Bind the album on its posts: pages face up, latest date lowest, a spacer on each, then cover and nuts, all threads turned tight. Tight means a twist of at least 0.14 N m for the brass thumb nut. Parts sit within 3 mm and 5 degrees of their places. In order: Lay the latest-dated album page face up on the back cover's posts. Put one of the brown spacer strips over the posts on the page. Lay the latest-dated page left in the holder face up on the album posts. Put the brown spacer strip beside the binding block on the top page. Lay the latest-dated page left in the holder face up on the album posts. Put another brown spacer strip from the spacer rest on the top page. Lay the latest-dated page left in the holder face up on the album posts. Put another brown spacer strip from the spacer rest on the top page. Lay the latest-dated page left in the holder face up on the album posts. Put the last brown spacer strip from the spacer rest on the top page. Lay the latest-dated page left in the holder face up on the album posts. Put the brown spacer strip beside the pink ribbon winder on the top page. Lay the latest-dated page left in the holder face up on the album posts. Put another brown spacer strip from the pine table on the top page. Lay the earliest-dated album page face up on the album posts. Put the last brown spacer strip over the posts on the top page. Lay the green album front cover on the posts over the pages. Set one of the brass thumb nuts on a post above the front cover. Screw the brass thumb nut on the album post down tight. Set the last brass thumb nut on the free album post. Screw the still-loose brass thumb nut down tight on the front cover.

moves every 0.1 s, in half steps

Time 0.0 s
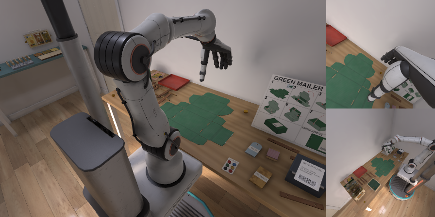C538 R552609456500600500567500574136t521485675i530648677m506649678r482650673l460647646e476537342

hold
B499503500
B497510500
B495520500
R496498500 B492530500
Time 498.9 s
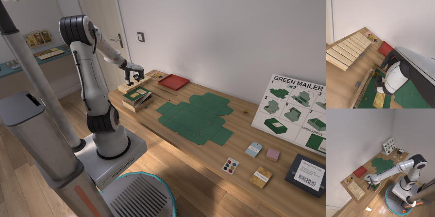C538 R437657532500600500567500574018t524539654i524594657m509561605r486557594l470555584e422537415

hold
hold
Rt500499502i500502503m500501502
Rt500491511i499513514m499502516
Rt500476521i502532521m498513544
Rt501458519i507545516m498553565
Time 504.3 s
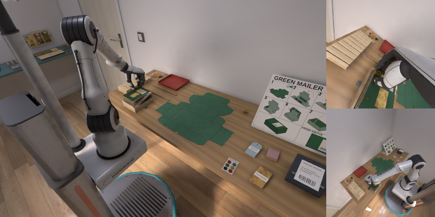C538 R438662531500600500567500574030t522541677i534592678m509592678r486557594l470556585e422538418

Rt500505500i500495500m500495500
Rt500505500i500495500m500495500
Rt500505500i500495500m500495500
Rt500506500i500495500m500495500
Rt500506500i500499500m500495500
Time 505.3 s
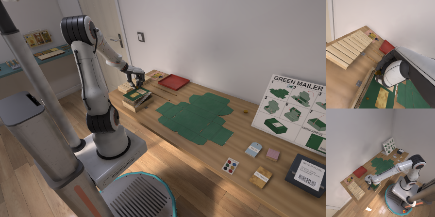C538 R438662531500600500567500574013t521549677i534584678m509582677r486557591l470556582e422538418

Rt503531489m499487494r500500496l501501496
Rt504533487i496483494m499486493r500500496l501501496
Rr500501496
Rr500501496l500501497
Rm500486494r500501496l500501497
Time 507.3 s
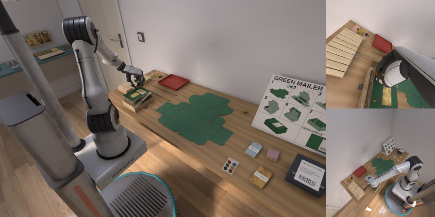C538 R438662531500600500586500552013t516549676i534583678m508583678r486561580l469559572e420539423

R502498500500514500500t511534487
R502498500500510500500
R502498500500508500500
R500498500500508500500t513534487
R500498502500508500500i497483493m500490494
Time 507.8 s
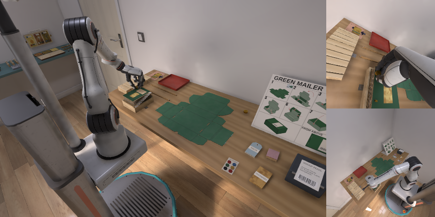C538 R438662531500600500590500544010t517549676i534584678m508579676r486561580l469559572e420540425

R500498502500508500500
R500496502502512500500
R500496504502516500500
R500496504500518500500t513533487i496482493m500491496
R500496504500518500500
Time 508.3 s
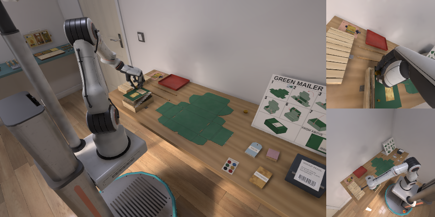C538 R438662531500600499594500533010t517550676i535583678m508578676r486561580l469559572e419541428

R500496504500512500500
R502498498500498500500t515533487i495482493
hold
hold
Rt516533487i495481493
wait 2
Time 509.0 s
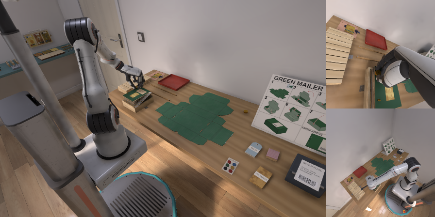C538 R438663531500600499594500533010t517550676i535584678m508578676r486561580l469559572e419541428

R502498498500500500500
Rt517533487i495480492m500491496
hold
hold
R502498498500500500500
hold
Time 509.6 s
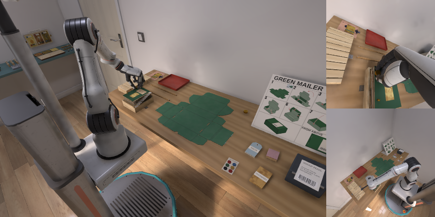C538 R438662530500600500594500534009t519550676i535584678m508577676r486561580l469559572e419541428

Rt517533487i494479492m500493497
hold
Rt515532488i495479492m500494497
Rt508516496i498489497m500497499
Rt499500500i501499500m499500500
Rt500499500i501501500m500501500
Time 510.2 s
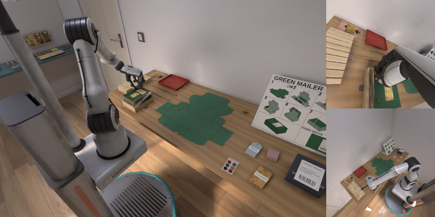C538 R438662530500600500594500534012t518548677i535586679m508578676r486561580l469559572e419541427

R500500500t500499499i500501499m500502499
Rt501499499i500502499m500502499
Rt501498500i500503500m500504500
Rt503491500i500509500m500513502r500497504l500500503
Rt503490500i499510500m500515502r501497509l500497507
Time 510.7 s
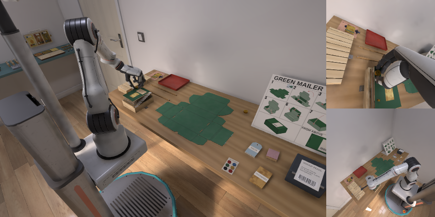C538 R438662531500600499594500534026t520542676i535592678m509587677r486559582l468559574e419541428

Rt503493500i499507500m500510502l500498504
Rt501499500i499502500m500502501r500499505l501498507
R500494498t500496501i499505500m500505501r499500503l501499505
R500488500500502502500t500493501i499510500m500508500r499500503l501499505
R500478500t500493500i500506500r500500503
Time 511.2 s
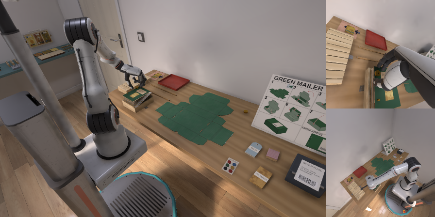C538 R437661531499600500594501533047t521533677i533603678m509600678r486557591l469556583e419541428

R502468498500502500500i500501500r500500503l501500502
R502468498r500500503l501499501
R502476498
R502486498
R500494498
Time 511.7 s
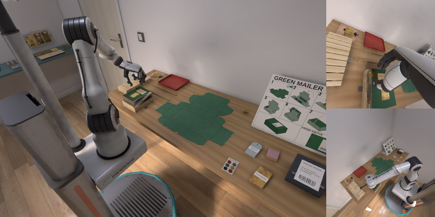C538 R438655531500600500595501532050t521531676i533602678m509602678r486557594l470555585e419540425

hold
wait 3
Rt500494502i499508502m500493496
Rt500479503i496524503m499475479
Rt500467501i493532501m499461451
Rt501466498i491535496m500472446
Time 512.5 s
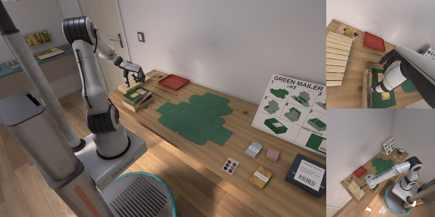C538 R438655531500600499595501532073t521505679i528631681m507567641r486557594l470555585e419540425

Rt500473496i492523495m501488454
Rm501497480
Rm501498491
Rm501500495
Rm500501496
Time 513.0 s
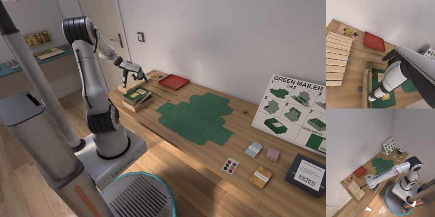C538 R438655531500600499595501532100t521484675i521648676m509561607r486557594l470555585e419540425

hold
hold
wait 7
R515496492500498500500t500510502i500488502
R535492486500496500500t500516502i500483502
R560488477500494500500t500515501i500484501
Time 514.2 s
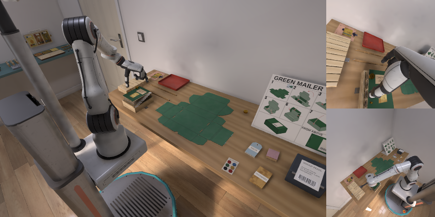C538 R443654529500600499594501534080t521497677i522634678m508562606r486557594l470555585e420539423

R579488468498492498500t500510500i500489500
R590488463498490498500t500509500i500489500
R596488460498490496500t500511500i500489500
R600490460500490496500t500510500i500489500
R600494460500490496500t500509499i500489494
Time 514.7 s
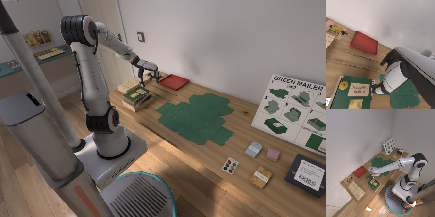C538 R468652519501600497590500543056t521512677i522616678m508562606r486557594l470555585e425536413

R600496460498490496500t500509500i500488488
R600496460498490496500t500509496i501488480
R600498460500490496500t500509490i502489484
R600500460500490496500t501510482i502492491
R600500460498490496500i501497498
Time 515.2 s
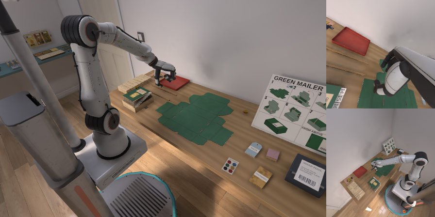C538 R496652509502600496585500552030t523528663i524598656m509562606r486557594l470555585e428536408

R598502462498490496500t501505489i500498500
R600504462500490496500t501504494
R600504460499490494500t501504497
R600504460497490494500t500503499i500499500
R600506462498490496500t500503500
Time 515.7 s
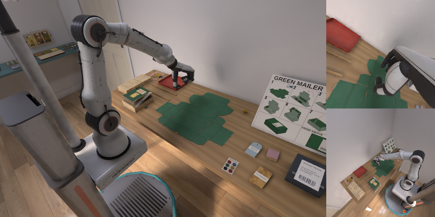C538 R523653499505600494579500561024t523534655i524597657m509562606r486557594l470555585e435537410

R600508462498490496500t500504500
R600510462500490496500t501503499i501498499m500500499r500500499
R598510462500490496500t501502500i500499500m501500500r499500500
R598512462498490496500m501500500r499500500
R600514460498490496500m500500501r500500501
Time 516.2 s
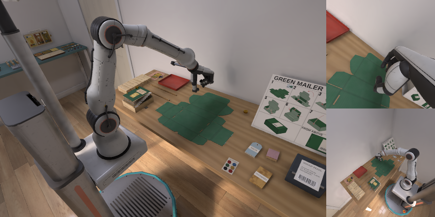C538 R550657489507599492573500569020t524537655i524596657m509562605r485557594l470555584e448541415

R600518462500490496500r501500500
R598518462500490496500
R596520462500490496500
R596524462500490496500
R594528464498488496500
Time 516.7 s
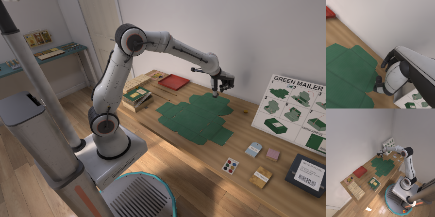C538 R577663478510599492565500576020t524538655i524596657m509562606r486557594l470555584e466549417

R593532467498488496500
R591536467500490496500
R589542467500490496500
R585548468500490496500
R577554472500490496500
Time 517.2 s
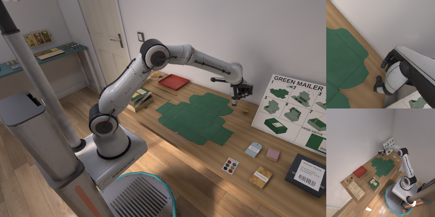C538 R602675469512599490557501582020t524538655i524596657m509562606r486557594l470555584e486565416

R568554476500490496500
R548542484
R531528490502496496500
R512512499
R500504500
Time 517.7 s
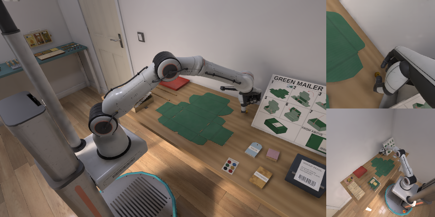C538 R612683465514599491553500585020t524538655i524596657m509562606r486557594l470555584e497578415

hold
hold
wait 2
R498496502
R497496504
hold
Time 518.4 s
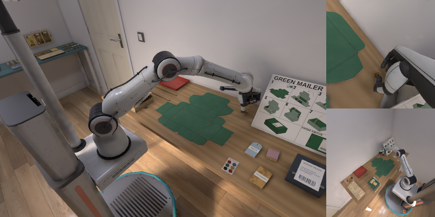C538 R612683466515599491553500585020t524538655i524596657m509562606r486557594l470555584e496578416

hold
hold
R501502494
R507508489
R508510487
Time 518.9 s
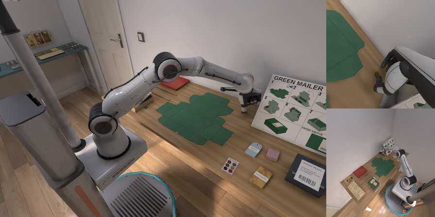C538 R613685465515599491553500585020t524538655i524596657m509562606r486557594l470555584e497579415

R507512489
R503514494
R502518498
R500512498
hold
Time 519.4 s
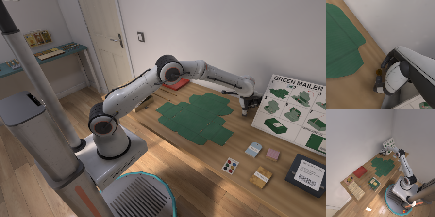C538 R614689463515599491553500585020t524538655i524596657m509562606r486557594l470555584e499582415

R498496500500500500500
hold
hold
hold
R496502498
R496506500
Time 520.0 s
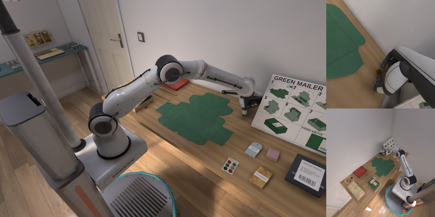C538 R614689463514599491553500585020t524538655i524596657m509562606r486557594l470555584e499582415

R498510500
R498510500
R498508498
R498510498
R498498500
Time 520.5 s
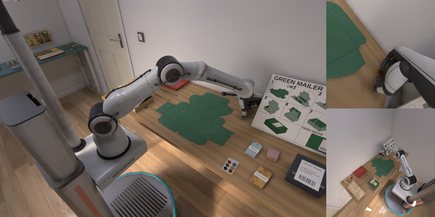C538 R614691464515599491553499585020t524538655i524595656m509562606r486557594l470555584e499583415

Ri500501501
hold
R498498498
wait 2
Rt500502500i500499500
Rt500505500i500495500
R498498498
Ri500495500
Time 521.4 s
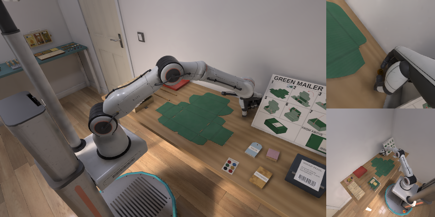C538 R614691464514599491553500585014t524542655i524593656m509562606r486557594l470555584e499583415

Rt500502500i500495500
R498500498i500495500
Rt500502500i501495500
Rt500503500i501495500
Rt500503500i501495500
